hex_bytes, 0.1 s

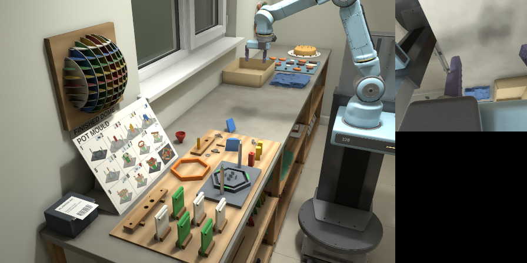R 296 440 1587, 0 100 0, -90 0 43, 72. Base. Camera 784, -1 45 89, 100 2 0

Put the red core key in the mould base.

8008008008008008000008D6800803
